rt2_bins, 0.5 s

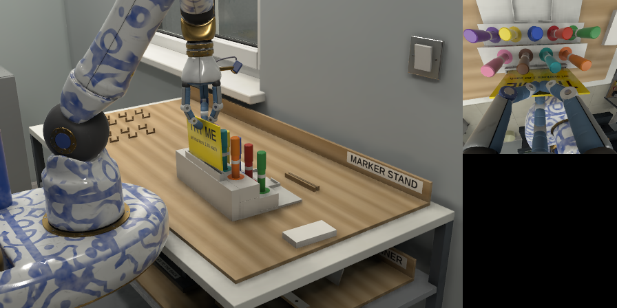R 389 106 193, -4 -11 -99, -59 -80 11, 0, tips 0 -7 146, 6 2 146, -10 6 146. Base. Camera -270 -960 612, 53 77 -37, 82 -57 -2

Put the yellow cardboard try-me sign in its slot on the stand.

0 128 130 126 128 129 128 252 128 128 128 128 128 128 128 128 128 128 128 128
